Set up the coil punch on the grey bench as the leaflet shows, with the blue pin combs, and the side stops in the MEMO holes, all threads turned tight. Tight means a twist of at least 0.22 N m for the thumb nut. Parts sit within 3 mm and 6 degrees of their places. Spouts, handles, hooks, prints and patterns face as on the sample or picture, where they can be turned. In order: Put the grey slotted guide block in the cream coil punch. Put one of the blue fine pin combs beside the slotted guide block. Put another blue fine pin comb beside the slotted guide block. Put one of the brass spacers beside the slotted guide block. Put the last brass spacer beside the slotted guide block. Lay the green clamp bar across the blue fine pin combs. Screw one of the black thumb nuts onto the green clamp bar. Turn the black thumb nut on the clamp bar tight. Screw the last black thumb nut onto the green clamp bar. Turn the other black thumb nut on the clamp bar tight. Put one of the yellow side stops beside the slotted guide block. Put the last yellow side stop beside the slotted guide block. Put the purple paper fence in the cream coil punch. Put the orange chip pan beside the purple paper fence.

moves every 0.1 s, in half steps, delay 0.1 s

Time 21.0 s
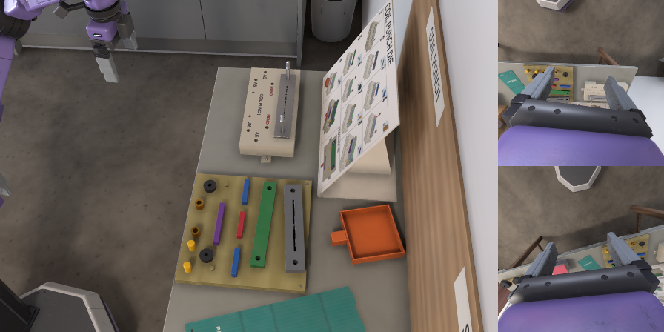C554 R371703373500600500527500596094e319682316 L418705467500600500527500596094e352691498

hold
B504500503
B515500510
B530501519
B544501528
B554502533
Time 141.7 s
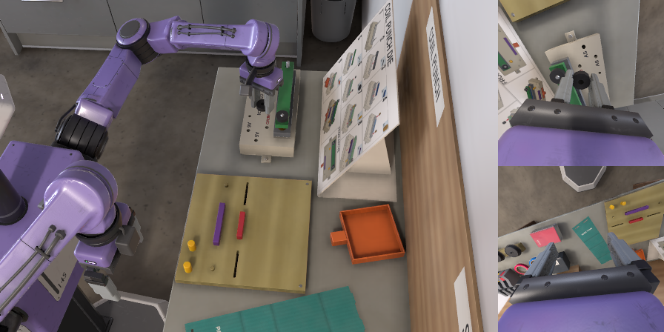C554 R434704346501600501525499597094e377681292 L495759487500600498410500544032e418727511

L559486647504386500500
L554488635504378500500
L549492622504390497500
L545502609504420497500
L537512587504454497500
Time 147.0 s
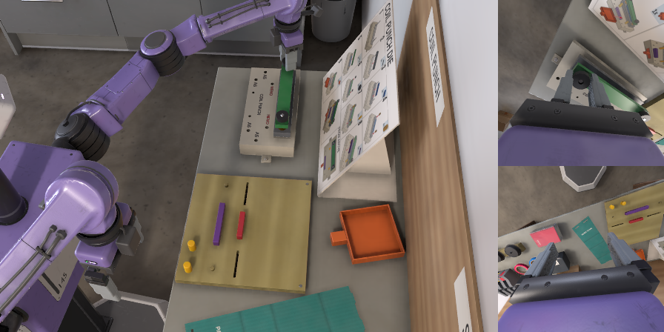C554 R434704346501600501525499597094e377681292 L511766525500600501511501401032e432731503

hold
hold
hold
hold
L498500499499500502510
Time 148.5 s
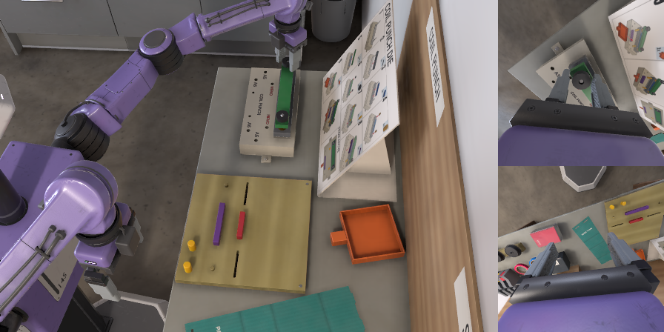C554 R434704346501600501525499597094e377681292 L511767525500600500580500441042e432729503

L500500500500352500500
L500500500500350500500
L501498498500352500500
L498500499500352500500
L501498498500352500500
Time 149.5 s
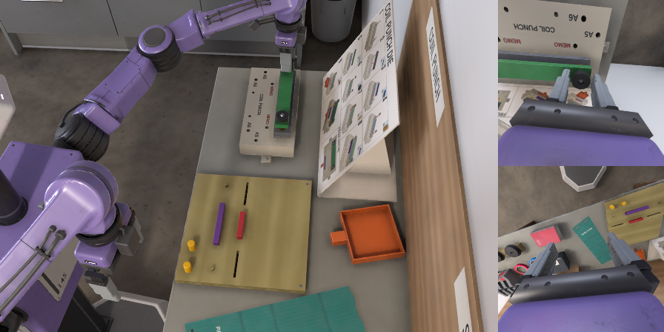C554 R434704346501600501525499597094e377681292 L511767525500600500513500599042e432726502

L498500499500352500500
L498498499500350500500e498492499
L498498499500350500500
L500500500500350500500
L500500500500352500500
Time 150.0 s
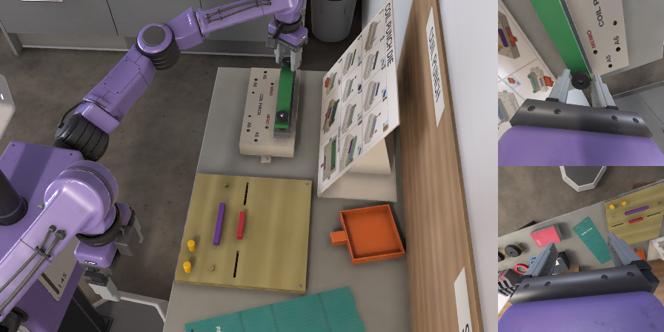C554 R434704346501600501525499597094e377681293 L511767525500600500412500548042e431724502

L500500500500352500500
L500498500500352500500e497490496
L500498500501376498500
L500498500501422498500
hold
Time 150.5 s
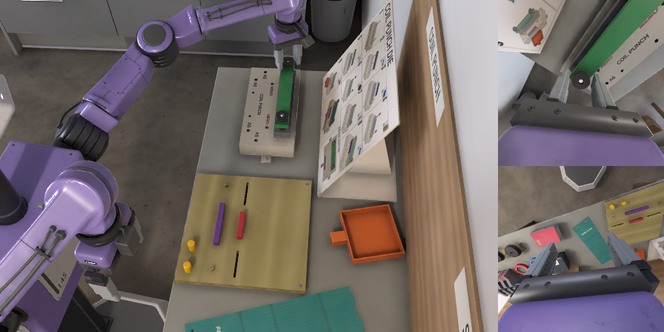C554 R434704346501600501525499597094e377681292 L511767525500600500410500457042e431721501

hold
hold
hold
L498500499500500500460
L497500501500500500460
L499500502500500500460
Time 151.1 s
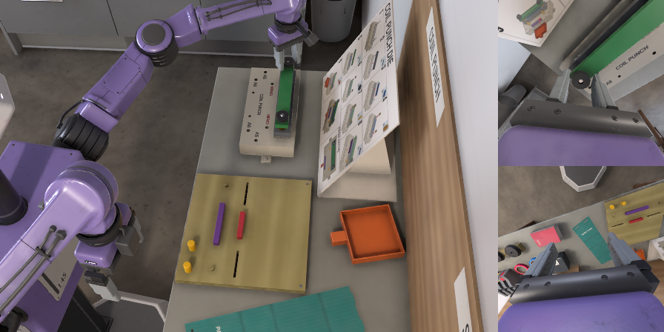C554 R434704346501600501525499597094e377681292 L511766525500600500412500453031e431721501

L500500500500500500490
L500500500500508500490
L500500500500550500490
L498500499500596500500
L498500499500630500500
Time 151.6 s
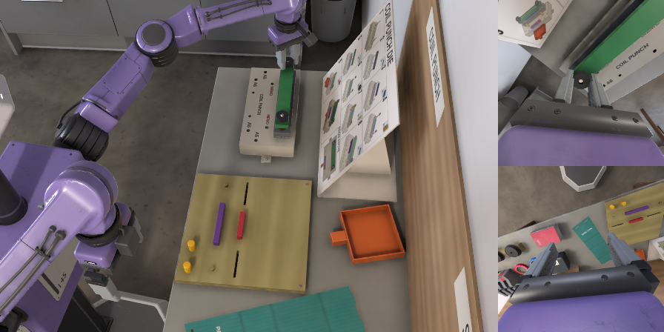C554 R434704346501600501525499597094e377681292 L511767525500600500406500467030e431721501

L498502499499644502500e503518504
L500502500499648502500
L500502500499648502500
L500502500499648502500
L500502500499648502500
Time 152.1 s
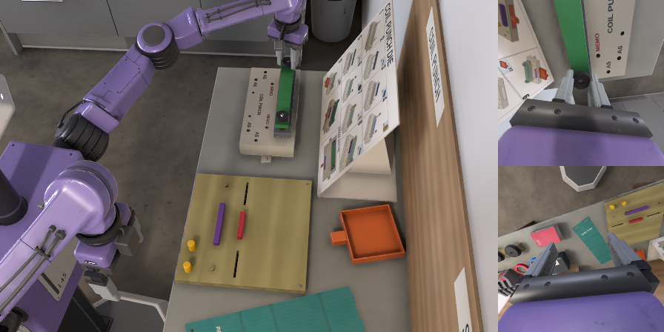C554 R434704346501600501525499597094e377681292 L511767525500600500424500565030e431724502

L498502499500650500500
L498502499500650500500e500512504
L498502499502650501500
L498502499502648501500
L498502499502648501500
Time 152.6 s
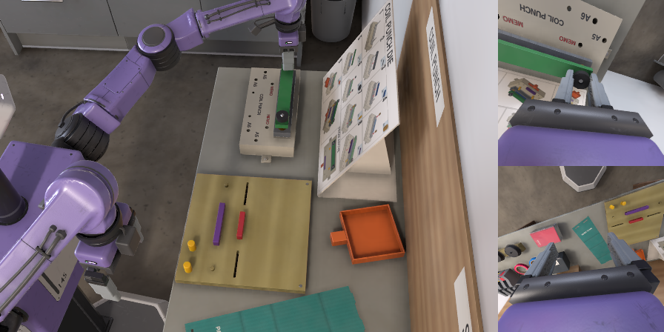C554 R434704346501600501525499597094e377681292 L511767525500600500522500597030e431726503

L498502499502648501500e505514503
L498502499502650501500
L498502499502650501500
L498502499500650500500
L498502499500650500500
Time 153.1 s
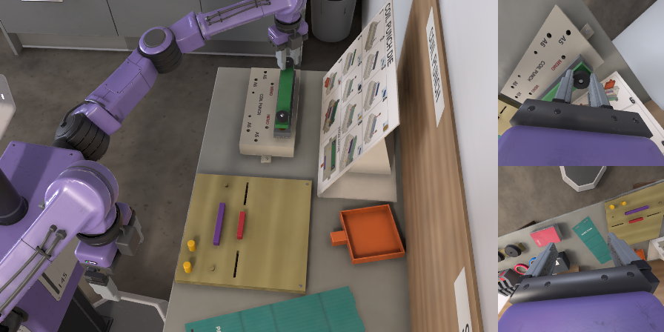C554 R434704346501600501525499597094e377681293 L511767525500600500597500526030e432728502

L498502499500650500500
L498502499501650498500
L498502499501648498500e499514506
L498502499500648500500
L498502499500648500500
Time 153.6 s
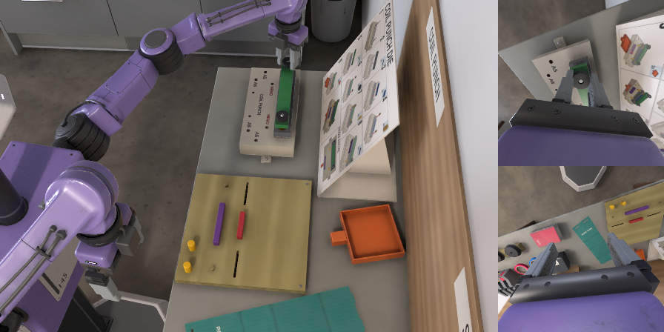C554 R434704346500600501525499597094e377681293 L511767525499600500567500426030e433730503

L498502499498642499500
L498502499498602499500
hold
L498502499498520499500
hold
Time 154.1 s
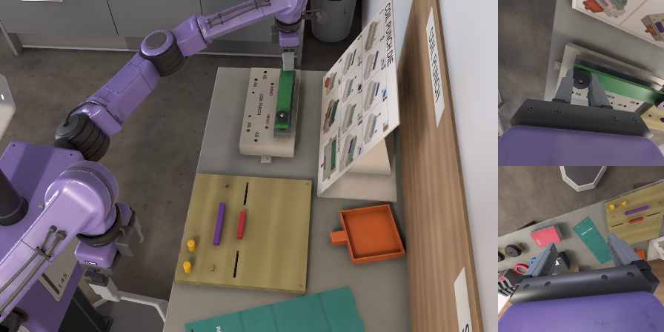C554 R434704346501600501525499597094e377681293 L511767525500600501497501400030e433731503

hold
hold
L500500500500500500500
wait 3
L500500500500498500511
hold
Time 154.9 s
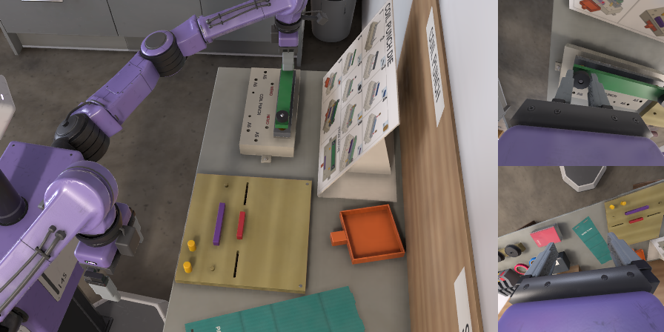C554 R434704346501600501525499597094e377681293 L511767525500600500495500400035e433731503

hold
L498498499
L498498499500482500500
L498500499498436499500
L498502499498392499500
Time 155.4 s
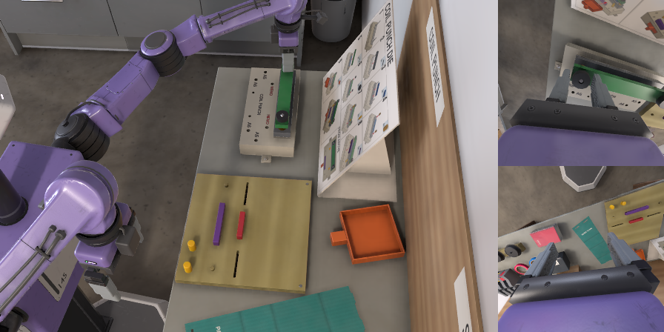C554 R434704346501600501525499597094e377681293 L511767525500600500508500400041e432730503

L498502499500364500500
L500500500500356500500
L501500498500352500500
L500498500500352500500e500496500
L500500500500350500500
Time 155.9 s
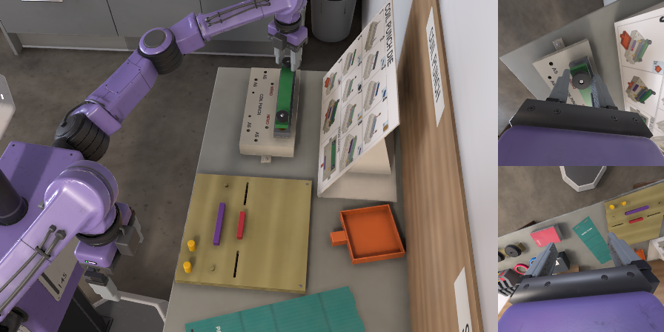C554 R434704346501600501525499597094e377681293 L511767525500600500589500455041e432728503

L500500500502350501500
L500500500502350501500
L501498498500352500500
L500498500500352500500
L500498500500352500500e502492496
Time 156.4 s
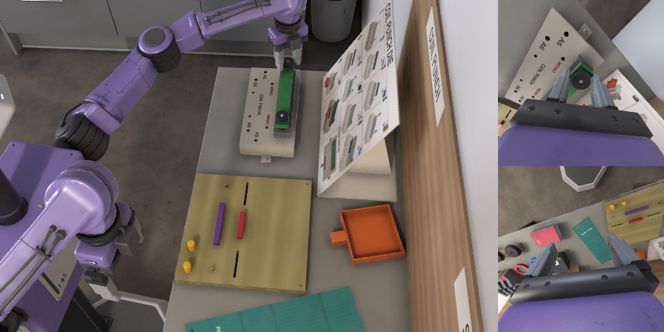C554 R434704346501600501525499597094e377681293 L511767525500600500581500559041e432727502

L499500502500350500500
L500500500500350500500
L500500500500350500500
L498498499500352500500e498494499
L498498499500352500500
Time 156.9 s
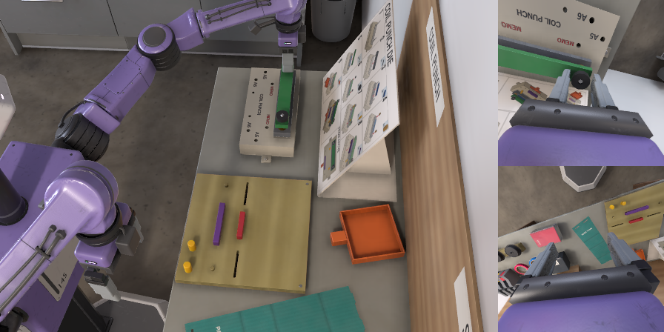C554 R434704346501600501525499597094e377681293 L511767525500600500485500599041e432725502

L498500499500352500500
L500500500500350500500
L500500500500350500500
L500500500500350500500e497490496
L500498500500352500500
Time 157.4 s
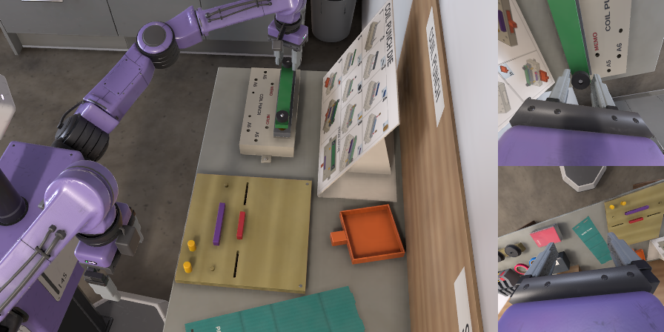C554 R434704346501600501525499597094e377681293 L511767525500600500405500532041e431722501

L500500500500352500500
L500498500501370498500
L500500500501414498500
L498498499500458500500
hold
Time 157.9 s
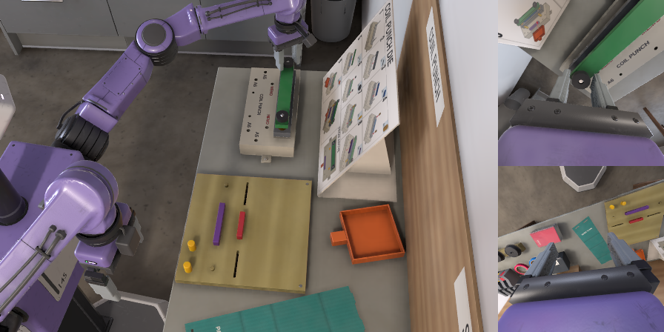C554 R434704346501600501525499597094e377681293 L511767525500600500411500454041e431720500

hold
L500500500
L500500500500500500460
hold
hold
hold
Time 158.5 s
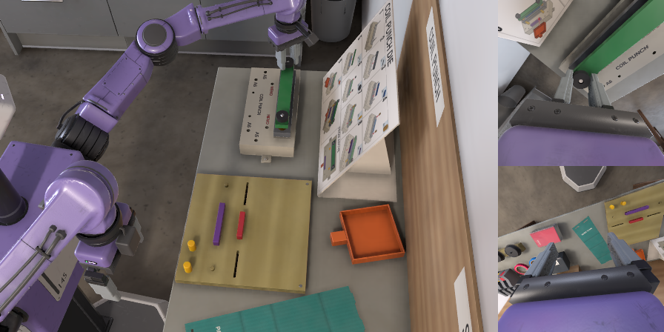C554 R434704346501600501525499597094e377681293 L511767525500600500412500453031e431720500

L498500499500504500500
L500500500500540500500e498512504
L501500498500586500500
L501500498500624500500
L501500498500642500500
L498500499500648500500
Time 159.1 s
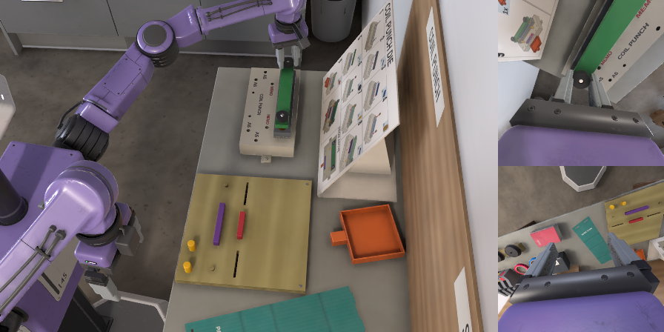C554 R434704346501600501525499597094e377681293 L511767525500600500400500501031e432722501

L498500499500650500500e498516508
L498500499500650500500
L498500499500650500500
L498502499500648500500
L498502499500648500500
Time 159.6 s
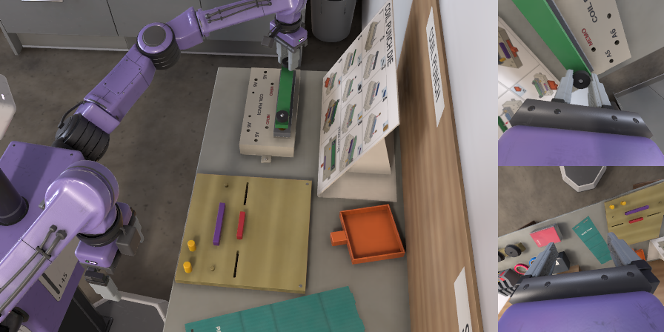C554 R434704346501600501525499597094e377681293 L511767525500600500454500589031e431724502

L498502499500648500500
L498502499499650502500e504516502
L498502499499650502500
L498502499499650502500
L498502499500648500500
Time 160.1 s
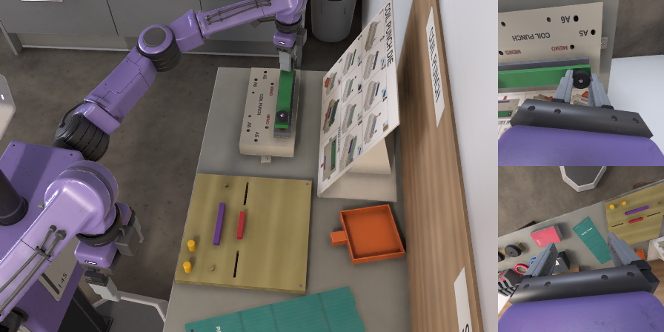C554 R434704346501600501525499597094e377681293 L511767525500600500558500582031e432727502

L498502499500648500500
L498502499500648500500
L497502501499650502500
L497502501500650500500e503516504
L497502501500650500500
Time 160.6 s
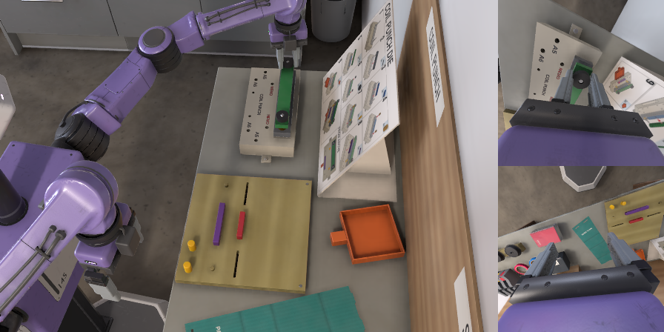C554 R434704346501600501525499597094e377681293 L511767525500600500599500486031e432728503

L497502501500648500500
L500502500500648500500
L500502500500648500500
L500502500500646500500
L500502500500610500500
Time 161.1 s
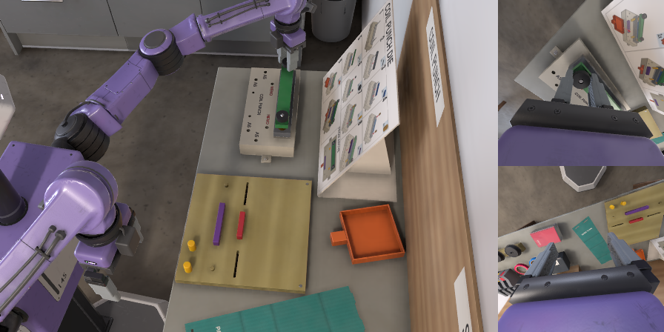C554 R434704346501600501525499597094e377681293 L511767525500600500534500406031e432730503

L500502500500564500500
hold
hold
hold
hold
